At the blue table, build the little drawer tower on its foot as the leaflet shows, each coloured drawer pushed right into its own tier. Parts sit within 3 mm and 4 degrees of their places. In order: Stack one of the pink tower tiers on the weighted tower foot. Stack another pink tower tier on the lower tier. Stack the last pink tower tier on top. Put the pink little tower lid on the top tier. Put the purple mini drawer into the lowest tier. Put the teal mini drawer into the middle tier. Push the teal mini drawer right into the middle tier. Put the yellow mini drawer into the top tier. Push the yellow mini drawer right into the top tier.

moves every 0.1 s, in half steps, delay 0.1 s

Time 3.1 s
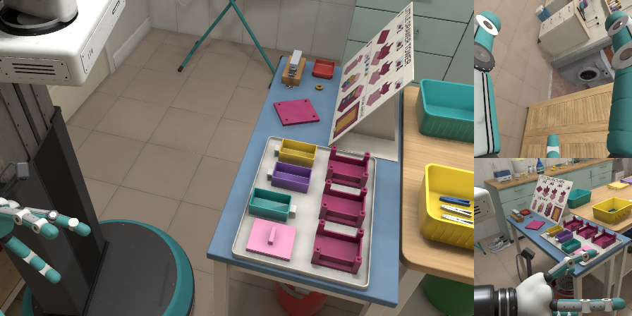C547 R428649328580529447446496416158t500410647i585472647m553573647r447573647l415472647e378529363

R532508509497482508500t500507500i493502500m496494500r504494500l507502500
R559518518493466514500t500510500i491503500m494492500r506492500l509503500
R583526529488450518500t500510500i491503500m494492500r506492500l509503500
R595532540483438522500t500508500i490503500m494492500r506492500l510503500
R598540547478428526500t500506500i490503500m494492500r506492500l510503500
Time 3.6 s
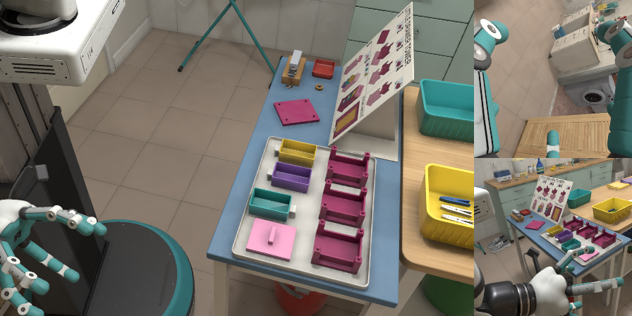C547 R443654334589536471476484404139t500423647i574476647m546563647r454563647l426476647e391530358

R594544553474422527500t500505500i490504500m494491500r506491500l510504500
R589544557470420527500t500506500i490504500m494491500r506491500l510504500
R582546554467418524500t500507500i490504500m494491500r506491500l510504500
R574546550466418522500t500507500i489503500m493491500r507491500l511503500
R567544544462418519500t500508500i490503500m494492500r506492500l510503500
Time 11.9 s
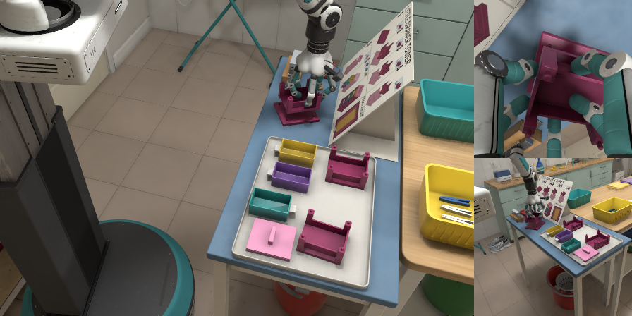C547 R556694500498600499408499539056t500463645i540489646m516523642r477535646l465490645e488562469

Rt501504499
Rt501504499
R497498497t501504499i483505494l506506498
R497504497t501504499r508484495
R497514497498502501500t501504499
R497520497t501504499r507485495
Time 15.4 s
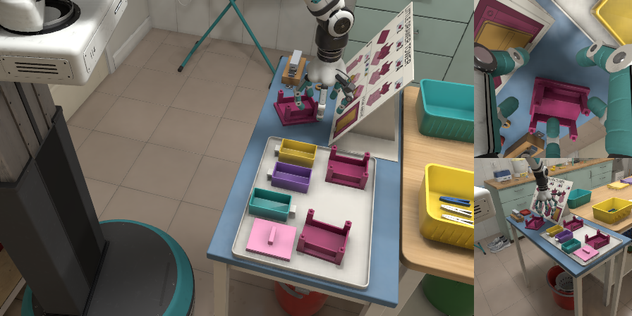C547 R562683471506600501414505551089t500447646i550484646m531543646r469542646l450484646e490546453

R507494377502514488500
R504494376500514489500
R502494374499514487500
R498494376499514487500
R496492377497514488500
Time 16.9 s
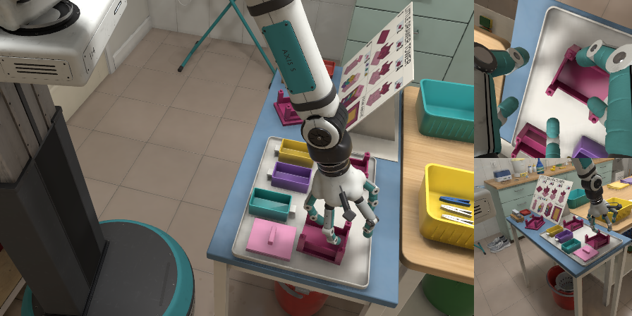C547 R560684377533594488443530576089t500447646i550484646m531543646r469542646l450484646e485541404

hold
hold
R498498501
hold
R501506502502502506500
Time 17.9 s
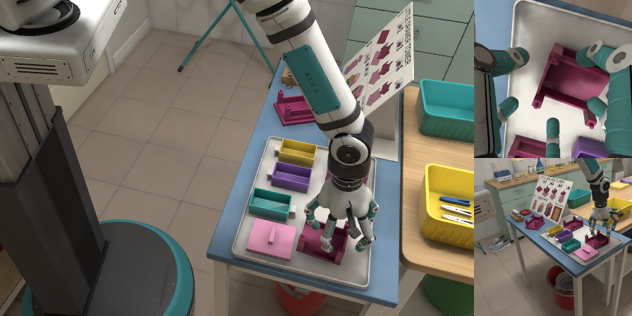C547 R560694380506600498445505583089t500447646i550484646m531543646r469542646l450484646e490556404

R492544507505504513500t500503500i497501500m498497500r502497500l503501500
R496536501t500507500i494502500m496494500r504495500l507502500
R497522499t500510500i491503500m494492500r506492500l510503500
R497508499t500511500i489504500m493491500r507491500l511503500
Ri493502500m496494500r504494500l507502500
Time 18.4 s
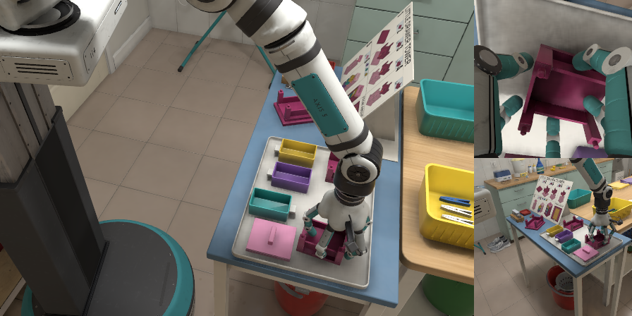C547 R559702381500600500446500584069t500458646i541487646m524534647r475535647l460487647e492566403

Rt500503499i495502499m497496499r503496499l505502499
R498498501t500506498i490503497m495493497r506491497l509503497
Rt500509497i485504495m492489496r509486495l513505495
hold
Rm497495498l510504497
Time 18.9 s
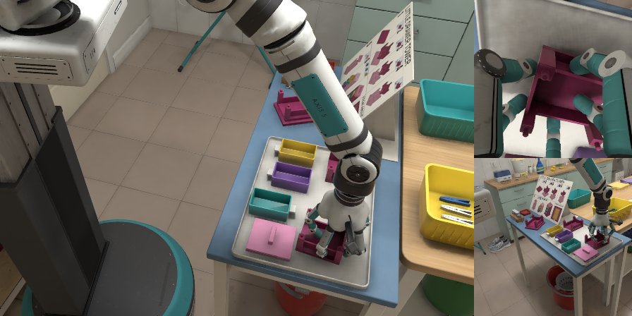C547 R559702381500600500446500584056t500462645i540488646m516523643r476535646l464488645e492566404

Rt500505498i485504495
Rr508486495
Rl508504497
R498490501m500501500
R498476501t500505499r509486495l508505497
R501456504
R504434509500498500500
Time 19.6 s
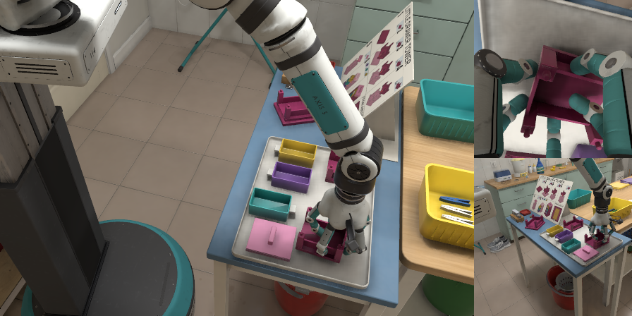C547 R559697381500600500446500584056t500462645i540488646m516523642r477535646l464489645e491561404

R513420532500494500500i484504495
R521420563500490500500l508504498
R524434592501488502500
R527452610501484502500
R525470617501482502500l507505498
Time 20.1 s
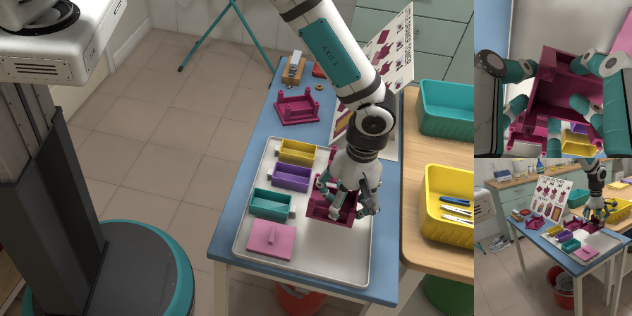C547 R564680397500600500439500580056t500462645i540488646m516523642r477535646l464489645e491547415

R520484621500484500500
R517490623500484500500
R510494623501482502500
R506496623503482501500
R499496623502482499500r508485495
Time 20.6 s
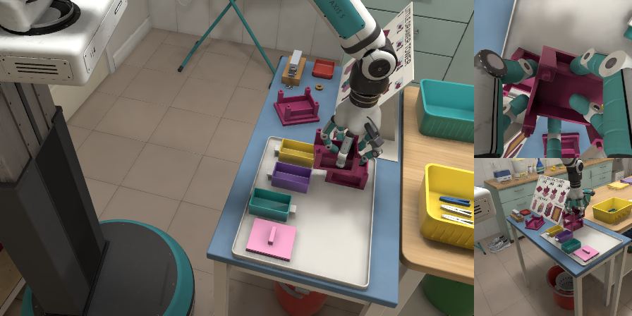C547 R569677432499600499427500568056t500462645i540488646m516523642r477535646l464489645e492546434

R493494623502482499500
R489494623500482500500i484505495
R484496623500484500500
R479496620502484499500
R474498618503482501500
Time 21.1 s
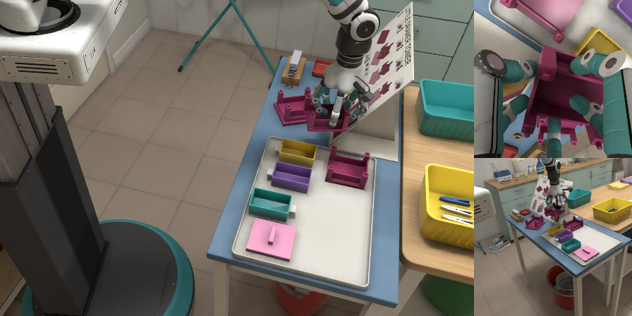C547 R566676467499600499416500555056t500462645i540488646m516523642r477535646l464489645e490547452

R468500618501482502500
R463508612500484500500
R462516599502486499500l507505498
R471520572502490499500t501504499
R482522537500494500500
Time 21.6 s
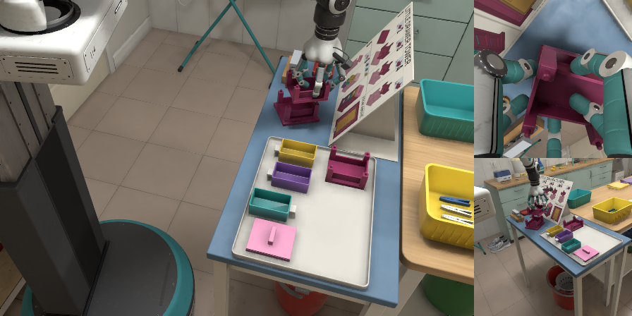C547 R557679497499600499409500541056t500462645i540488646m516523642r477535646l464489646e486550467

R492518512t501504499
R496508501l507506497
hold
hold
Rt501504499
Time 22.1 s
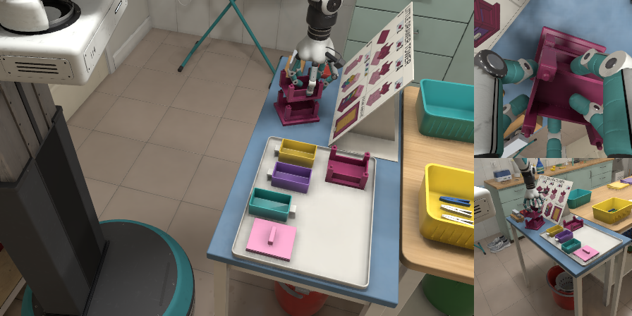C547 R556683501499600499408500540056t500462645i540488646m516523642r477535646l464489645e486552469

R499502496t501504499l506505498
R499510496t501504499
R499516496t501504499
R497518497t501504499
R497514497t501504499
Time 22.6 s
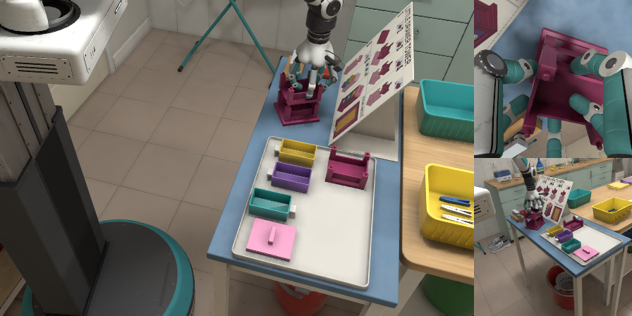C547 R556686500499600499408499540056t500462645i540488646m516523642r477535646l464489646e487555469

R497510499t501504499
R497508499t501504499i484505494
Rt501504499
R497500497500502500500t501503499i485505495
Rt501503499r507485494
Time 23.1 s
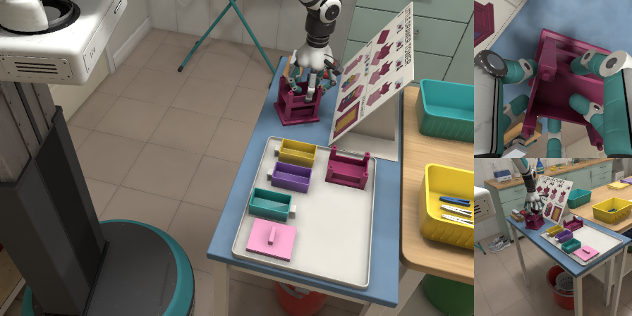C547 R556688500499600499409500540056t500462645i540488646m516523642r477535646l464489645e487557469

Rt501504499i484505495
Rt500502499i492503498r504492498l503503499
Rt500500501i499500500r500500501l501500500
Rt500499500i501500500l499500500
Rt500499500m501501500r500501500
Rt500499500i501500500m501502500l499500500
Rt500498500r500501500l498500500
Rt500495500i504498500m504505501r497504500l494498500
Rt500492500i507496500m509512503r494506500l492497500
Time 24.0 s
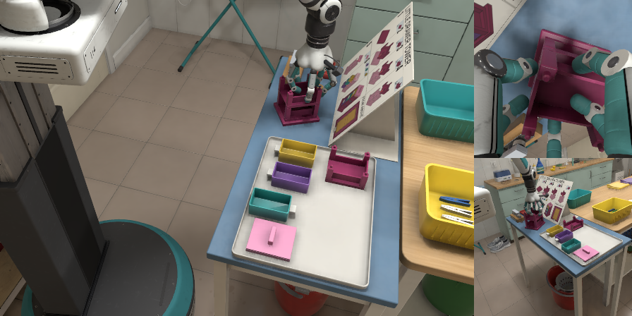C547 R556688500499600499409500541060t500460646i543488646m517524642r476537646l462489646e487557469

Rt500493501m509513504r495504500l493497501
R499496498t500495501i503498501m508510503r498501500l495498501
Ri500500501m504506501r500498500
Ri498500500l499499500
Rm501502500
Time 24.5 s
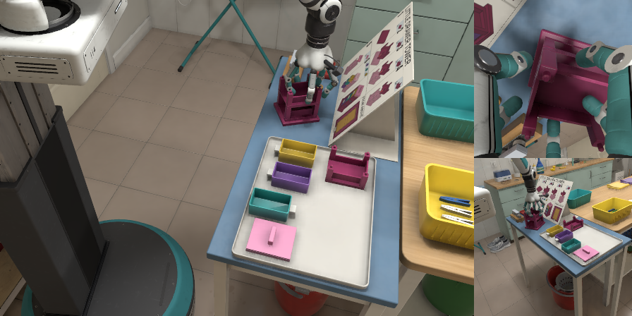C547 R556688500499600499409499541081t500451647i548485647m528539646r471540646l454486647e487557469

R497496499
hold
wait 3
R497484497
R499466496t500498500i501500500m502502500r499501500l498499500
R504448488501502497500t500496500i503499500m503503500r498503500l496499500
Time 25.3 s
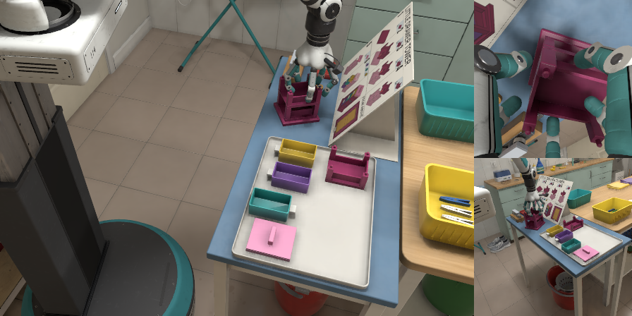C547 R556685500499600499409500541082t500451647i547484646m528540646r471540647l454485646e487554468

R509440475503504497500t500496500l496499500
R523442445506510493500
R533454416506518489500
R535468398507522484500
R534480390507522484500
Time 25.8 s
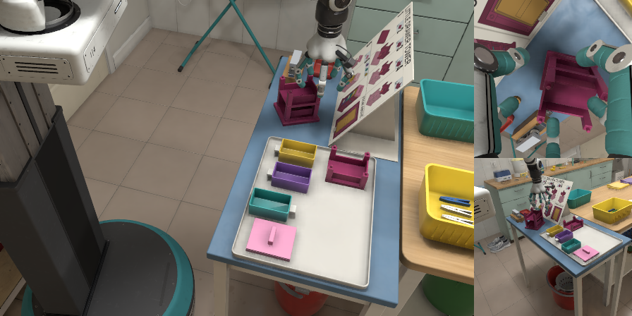C547 R564671480510599504416506554089t500447647i550484646m531542646r469542646l450484646e486540457

R528486388506522483500
R524492387506522483500
R519496385504522483500
R514502383502522482500
R508514385502522482500
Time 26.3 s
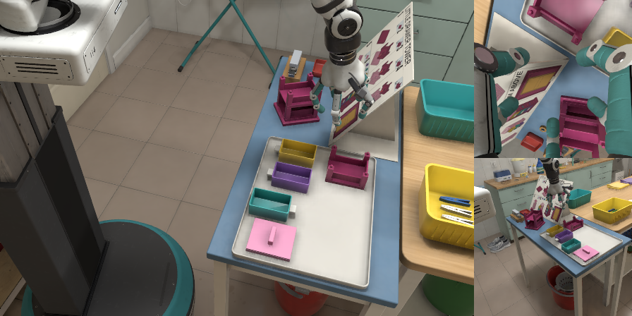C547 R571671451525597505429515569089t500447647i550484646m531542646r469542646l450484646e487534441

R502528392500520483500
R498544413499516487500
R495556438499512492500
R495550465498506494500
R497534486499502496500
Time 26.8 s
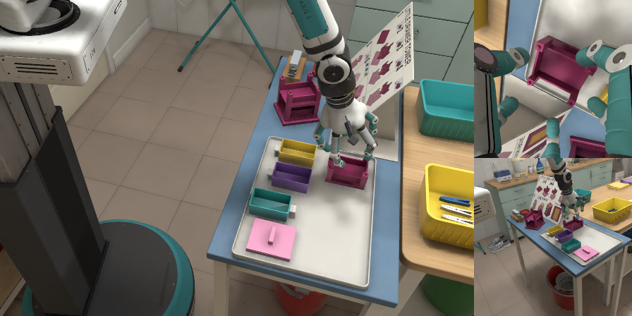C547 R572683431535594501441521578089t500447647i550484646m531542646r469542646l450484646e490541431

R496514495
hold
R497498499
hold
R502500499501500502500
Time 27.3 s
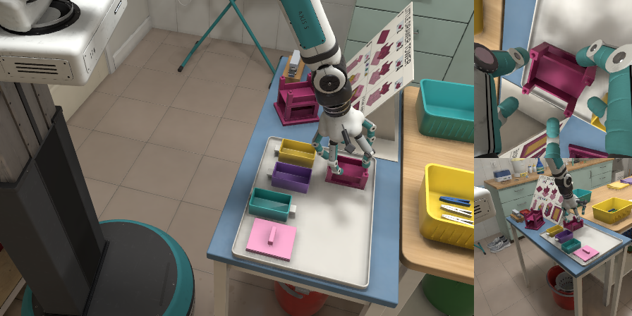C547 R572685430536593500441522578089t500447647i550484646m531542646r469542646l450484646e491542431

R512506504501500508500
R523516508501500514500
R532522509501498519500
R532522511502498521500
R528520510500500522500
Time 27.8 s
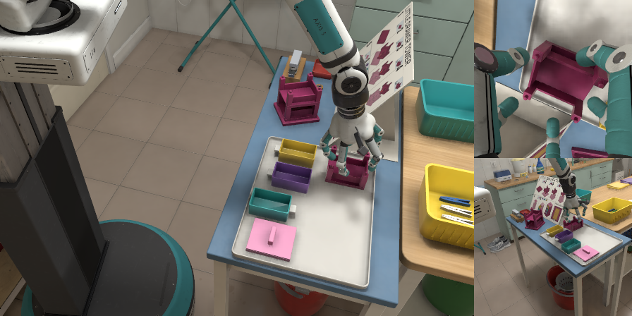C547 R579691433520598502438511578089t500447647i550484646m531542646r469542646l450484646e495554432

R521518509500500522500
R516516507500500522500
R510516504498500522500
R503526503498500516500
R498534501499502509500t500502500i499501500m499499500r501499500l502500500
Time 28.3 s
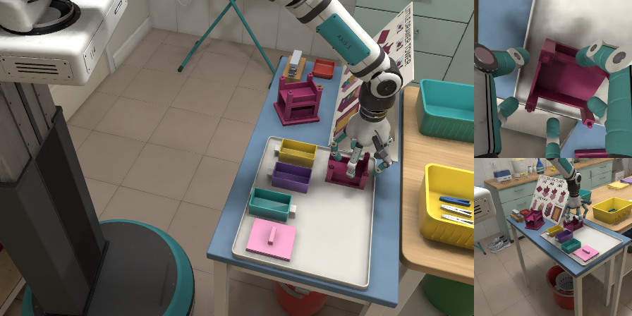C547 R582696435502600500437501578089t500447647i550484646m531542646r469542646l450484646e497574434

R497532499500502504500t500505500i495502500m497496500r503496500l505501500
R497526499t500509500i492503500m495493500r505493500l508502500
R497514499t500510500i490503500m494491500r506491500l510503500
Rt500501500i499500500m499499500r501499500l501501500
Rt500505499i494502499m496495499r504494499l507502499
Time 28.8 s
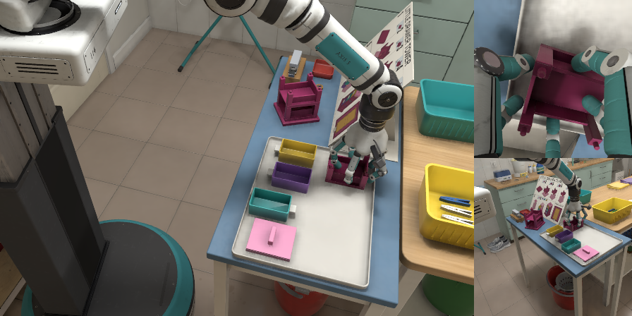C547 R582702435500600500438500578071t500457647i542486646m526535646r474535647l458486646e497583434

Rt500509497i488504497m493491497r507490497l512504497
R497498499t500513496i483505495m490487495r510486495l517505495
Rt500510497l513505496
Rt500507498i484504495m496495498r509486495l509504497
Rm499498501
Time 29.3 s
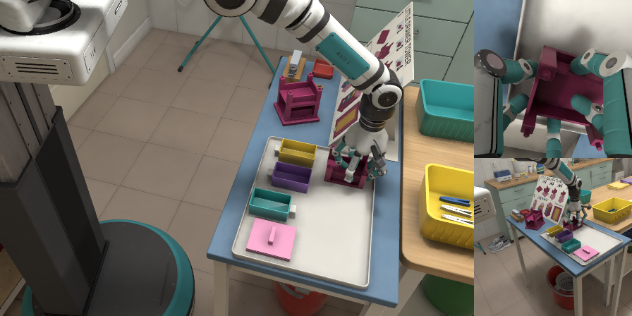C547 R582702435500600500438500578056t500462645i540488646m516523642r477535646l465488645e497583434

Ri483503495m500500501l507504498
hold
R497496497l507505498
R497484497i483504495
R499468498r509485495
R502448499
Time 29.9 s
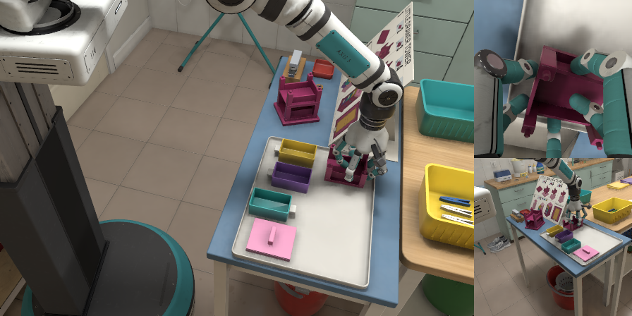C547 R582699435500600500438500578056t500462645i540488646m517523643r477535646l465488645e497579434

R503428501t500505499l507505497
R501406504500498500500
R499388507
R493382514501496502500
R484388524501494502500l507505498
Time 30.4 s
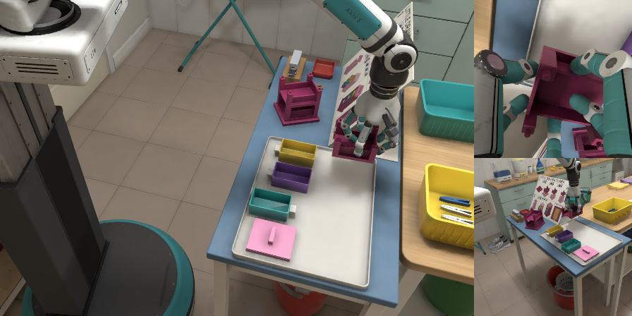C547 R582673437500600500436500577056t500462645i540488646m517523643r477535646l465489645e495556435

R474410536501492502500
R466436550500490500500
R458468566498486501500l507506498
R453492581499484503500i483505495
R449504594501480502500
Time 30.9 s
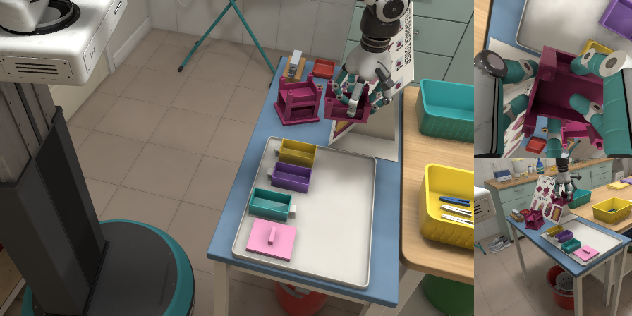C547 R573659454500600499428501569056t500463645i540488646m517523643r477535646l465489645e489539443

R448506602501478502500l507506497
R452506605500476500500
R455506608500474500500
R462504610500476500500
R468508608501476502500r508484495
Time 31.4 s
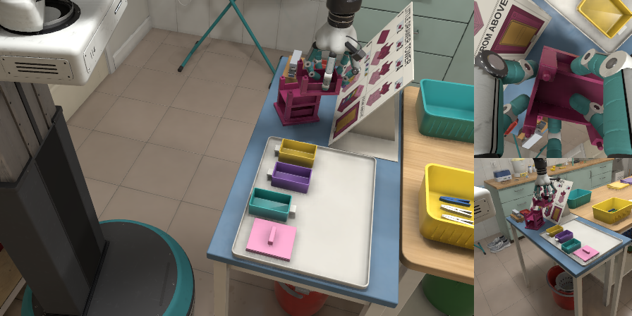C547 R560662484500600498414501551056t500463645i541489646m517523643r477535646l465489645e484536458

R475520594501480502500
R481530572500484500500t501504499
R488530539502490499500t501504499
R493526514t501504499l506506498
R496514500t501504499r508484494
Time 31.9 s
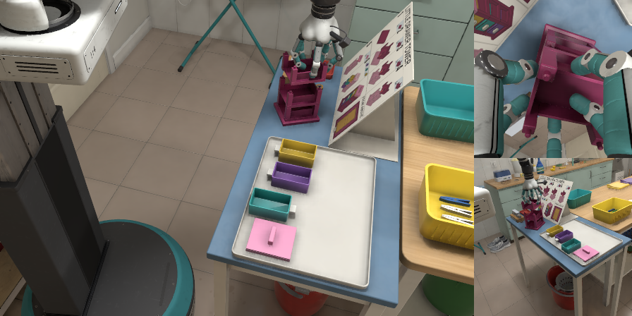C547 R556669501500600499408500539056t500463645i541489646m517523643r477535646l465489645e483543467

Rt501504499
Rt501504499
Rt501504499
R497498499t501504499
R499508496t501504499
R499516496500502500500t501504499
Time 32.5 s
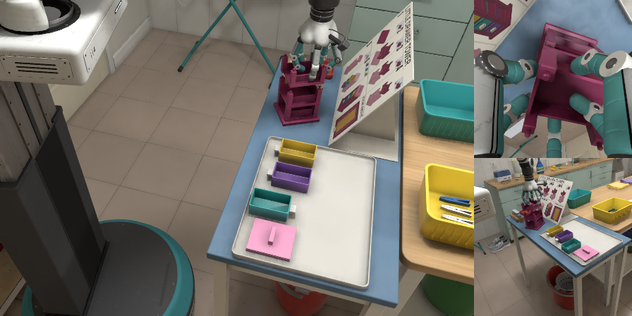C547 R556672500500600499408500540056t500463646i540489646m517523643r477535646l465489646e484544467

R499518496t501504499
R497514497t501504499i483505495
R497512497t501504499
R497510499t501504499r507484495
Rt501504499
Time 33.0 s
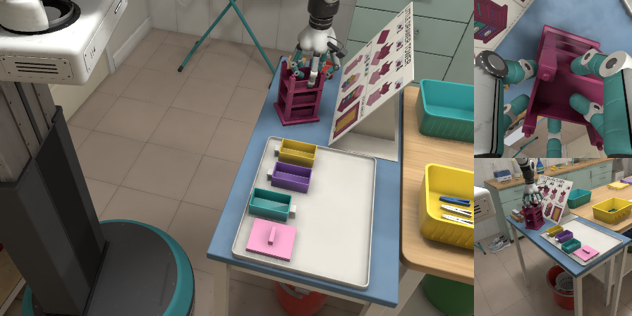C547 R556676500500600499409500540056t500463646i541489646m517523643r477535646l465490645e485547468

Rt501504499i484505495l505507498
Rt501504499
Rt501504499i483505495
Rt501503499i487504496r506488496l504505498
R497500497t500501500i496501499r502496499l501502500
Rt500499500i501500500r500500501l499500500
Rm501501500r500501500
Rt500499500l499500500
Rt500498500i500499500m501502500r500500499l499500500
Rt500497500i503499500m502503500r498502500l497499500
Rt500492500i507497500m506509502r495505500l492497500
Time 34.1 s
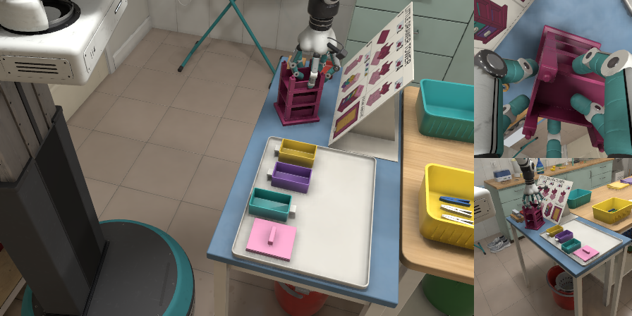C547 R556676500500600499409500540062t500459646i544488646m518525643r475537646l462489646e485547468

Rt500492500i507496500m509512503r495506500l491496500
Rt500493501i504497500m508511503r496503500l493497501
Ri500499500m506508502r499500500
hold
R497496499i498500500r501498500
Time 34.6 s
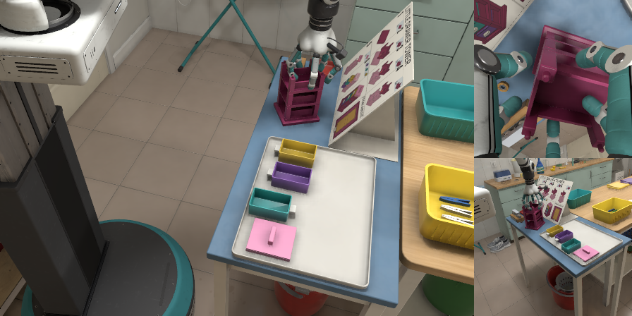C547 R556676500500600499408500540082t500451647i548485646m528538646r471541646l454485647e485547468

hold
R497496499m501501500
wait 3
R499482496
R499462496t500502500i499500500m499499500r501499500l502500500
R500438489500506500500t500506500i496501500m497496500r503496500l505501500
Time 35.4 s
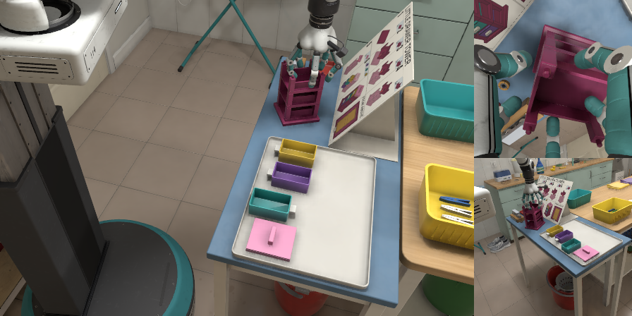C547 R556672500500600499408500540081t500451647i547485646m529539646r471539646l454485647e484544467

R503426475500516500500t500509500i492502500m495493500r505494500l508502500
R506438446501534497500t500510500i490503500m494491500r506492500l510503500
R510462416501554497500t500511500i489504500m494491500r507491500l511504500
R508492396501568497500t500505500i490504500m494492500r506491500l510503500
R505514384501576497500t500506500i496502500m497496500r502496500l505502500
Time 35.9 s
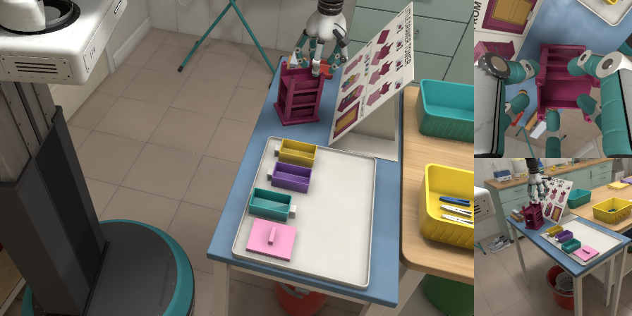C547 R558660483501600499432501573054t500466647i534489646m521528646r479529646l467489647e482533457

R498530380501580497500i496501500m497497500r502496500l503501500
R492538383501580497500t500503499i498501499m498498499r502498499l504501499
R486540383501580497500t500506497i492503497m495493497r506493497l509503496
R479540383500580496500t500501500i499500500m500499500r501499500l501500500
R472540386502580495500t500501500i499500500m499499500r501499500l502500500
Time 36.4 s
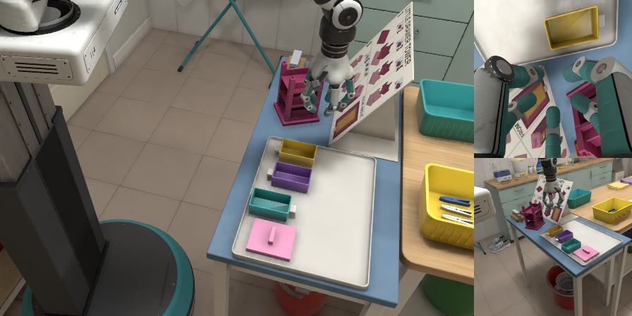C547 R557670450504600499503501600040t500472645i528491645m516523645r484523645l475492645e486532442

R466538387503582497500t500503499i496501499m497496499r502496499l505501499
R459536387503584497500t500498501i501500501m501502501r499502501l497499501
R453536392502584495500
R445536395502584495500i503499502
R440536397503586497500
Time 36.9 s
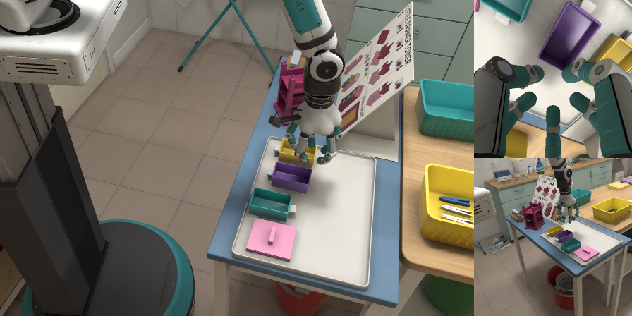C547 R545681420507600498575496567045t500469647i529491646m517525646r483525646l472490646e486533425

R434534399505588496500
R429530403504588494500
R427526415504586494500
R431524429504578494500
R448516450503556497500
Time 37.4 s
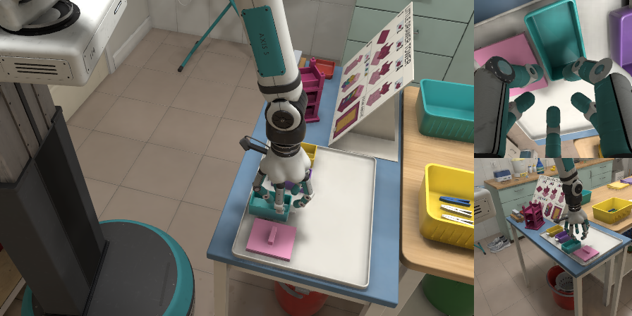C547 R527690395510599497599490490046t500469647i530491647m518525646r482525646l471490647e483534409

R467508470502534499500
R484502487500516500500
hold
hold
hold
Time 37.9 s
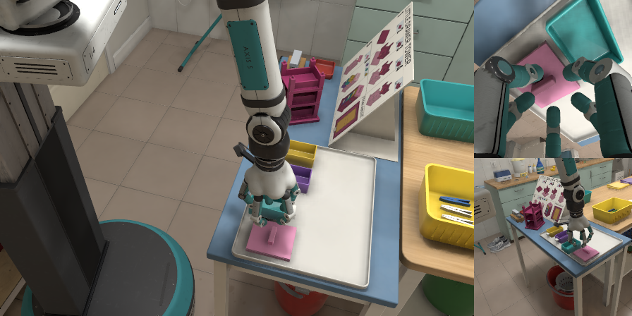C547 R523691391509599496596490474046t500469647i530491647m518525646r482525646l471490647e482534406

hold
R502504478503500507500
R503512460506500515500
R503532464505502513500
R502548478503502507500
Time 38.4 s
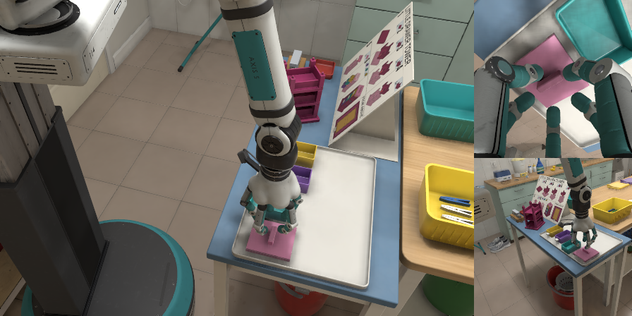C547 R524697384501600499596499473046t500469647i530491647m518525646r482525646l471490647e484539401

R498544490501500504500
R497532499
R498516501
hold
hold
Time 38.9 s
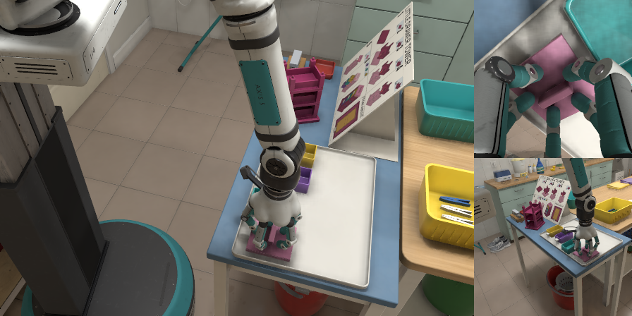C547 R523703384500600500596500474046t500469647i530491647m518525646r482525646l471490647e486547400

Rt500502500i498500500m500499500r500499500l501501500
Rt500506500i495502500m498496500r502496500l505502500
Rt500509500i492503500m496493500r504493500l508503500
Rt500510500i490503500m494492500r506491500l510503500
Rt500511500i489504500m493491500r507491500l508503500
Rt500511500i502499500m493490500r507490500l498499500
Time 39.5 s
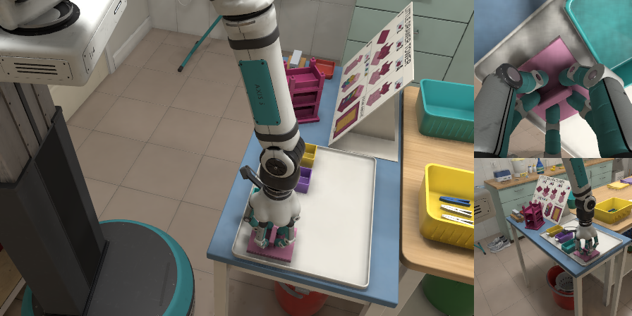C547 R524703384500600500596500474027t500481647i521493647m513518647r487518647l479493647e486547400

Rt500502498i496502497m498497497r503496497l505502497
Rt500504495i488505492m494491492r507491492l513505492
Rt500508492i480509488m490486487r511486487l520509488
Rt500509494i480509488m490485489r511485488l518509489
Ri484509490m493487491r509486490
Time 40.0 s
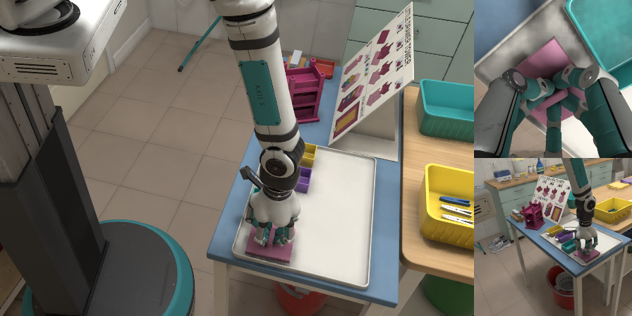C547 R523703384500600499596500474013t500490641i513491643m508514644r492515644l487492643e486547400

Rt500504498i489509493m492487491
Rt500503498r507486491l511509493
Ri490509493
hold
hold
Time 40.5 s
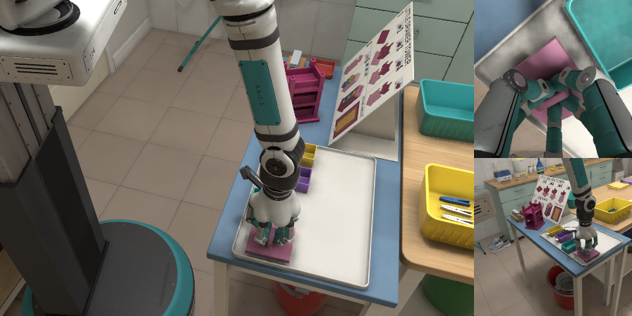C547 R523703384500600499596500474012t500490641i512491643m508514644r492514644l488492643e486547400

Rl511509492
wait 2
R498498501i490510493r507485491
Rl511510492
hold
Ri491510494
R500496500
R500484500
R498470501
R501448504
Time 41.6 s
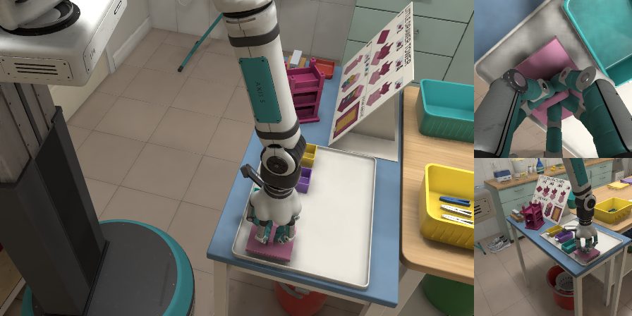C547 R524700384500600499596500474012t500490641i513491643m508514644r492514644l488492643e485544400

R511430511500498500500i491511493m491487491
R525418531500494500500l511511492
R540416553500492500500
R551426574500490500500
R554440586500488500500m492486491r507485490
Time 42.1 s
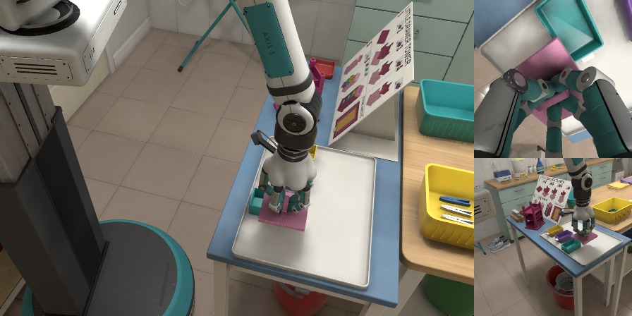C547 R532679395500600499598499479012t500491641i513492643m507515644r492515644l488492643e481529411

R553454595500486500500
R551464600500486500500
R546470604500486500500i491511494
R542472606500486500500l511512492
R537474608500486500500m493486491
